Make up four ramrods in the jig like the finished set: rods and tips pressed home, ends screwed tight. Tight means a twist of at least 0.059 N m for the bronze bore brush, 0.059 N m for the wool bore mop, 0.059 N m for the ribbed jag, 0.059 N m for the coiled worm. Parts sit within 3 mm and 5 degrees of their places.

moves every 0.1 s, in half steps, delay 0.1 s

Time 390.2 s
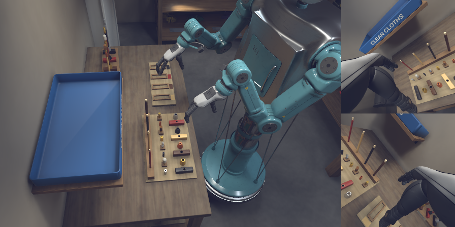C551 R510713491500600500407500464096t515488623i521606624m504606625e575707541 L538696409500600500593500536096t515512623i521394624m504394625e605703411

hold
B504504503
B514512511
B524522520
B529527524
B526524521
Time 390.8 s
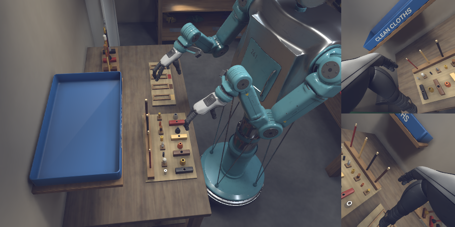C551 R505713478500600500408500460096t515488623i521606624m504606625e570707533 L536696397500600500592500540096t515512623i521394624m504394625e604703403

B515514512
hold
hold
hold
hold
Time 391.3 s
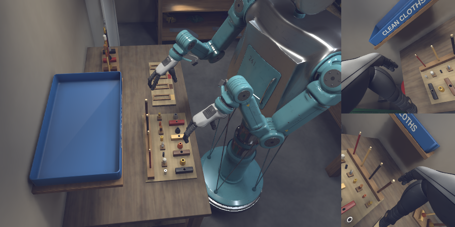C551 R502713468500600500409500458096t515488623i521606624m504606625e563707521 L536695388500600500590500543096t515512623i521394624m504394625e602703394

hold
hold
hold
hold
hold
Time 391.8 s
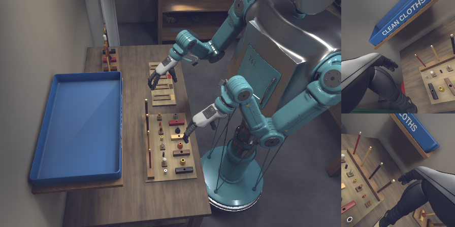C551 R502713468500600500409500458096t515488623i521606624m504606625e563707521 L535696387500600500590500543096t515512623i521394624m504394625e602703394

Re495508497 Le491506518
hold
hold
hold
hold
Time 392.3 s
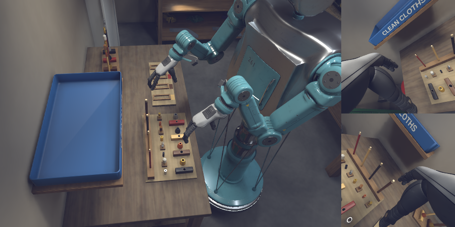C551 R502713467500600500409500458096t515488623i521606624m504606625e562708521 L535696387500600500590500543096t515512623i521394624m504394625e601704396

hold
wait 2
Ri499500500m500490500
Ri497500500m500466493
Ri495500500m501445471
Ri495500500m502451457
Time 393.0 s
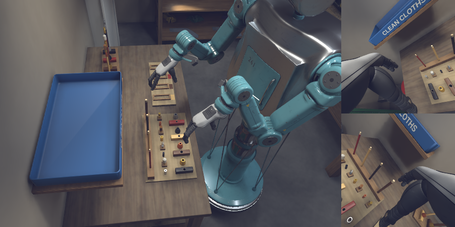C551 R502713467500600500409500458096t515488623i520606624m504592625e562708521 L535696387500600500590500543096t515512623i521394624m504394625e601704396

Rm502473462
Rm501492479
Rm500497492
Rm500500494
hold
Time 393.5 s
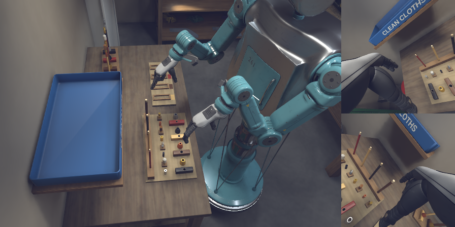C551 R502713467500600500409500458072t515488623i515605624m506543578e562708521 L535696387500600500590500543096t515512623i521394624m504394625e601704396

R500502500 L500502500e498504508
R500514500e496514503 L500514500e498514513
R500530500e496530504 L500532500e497532514
R500546500e497542505 L498546499e498544513
R500552500e500546504 L498554499501500498500e500548509
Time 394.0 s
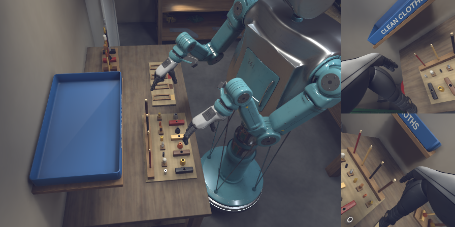C551 R502717467500600500409500458072t515488623i515605624m506544574e562711522 L535699387500600500590500543096t515512623i521394624m504394625e601707398

R500548500e500544504 L498554499e501548503
R500540500e494542504 L498548499501500498500e496544498
R500524500e488534501 L498532499e490534497
Re491516500
hold
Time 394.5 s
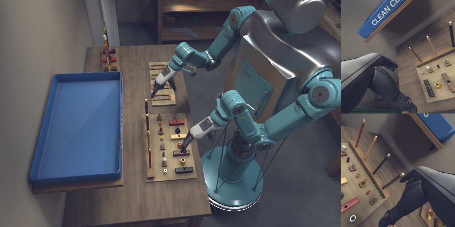C551 R502728467500600500409500458072t515488623i515605624m506544574e561723523 L535712387502600501590498543096t515512623i521394624m504394625e600719399

hold
hold
hold
hold
R506508496500490500500t500502501i500494502 L494496477e494496477
